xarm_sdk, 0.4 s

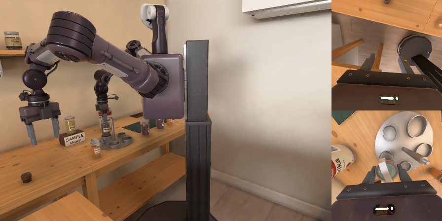R 445 -272 117, 0 0 -100, -48 88 0, 59. L 447 289 234, 0 0 -100, -51 -86 0, 68. Base. Camera -26 937 494, 7 -97 -25, -100 -6 -3
right.set_servo_cartesian([444.8, -272.1, 117.5, 179.8, 0.0, -151.6])
right.set_gripper_position(457)
left.set_servo_cartesian([447.0, 288.6, 234.1, -179.9, 0.3, -30.6])
left.set_gripper_position(525)
base.move(0.0, 0.0, 0.0)

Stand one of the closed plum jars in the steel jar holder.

right.set_servo_cartesian([445.3, -271.9, 95.0, 179.8, 0.1, -151.6])
right.set_gripper_position(386)
left.set_servo_cartesian([447.4, 288.5, 233.9, -179.8, 0.4, -30.6])
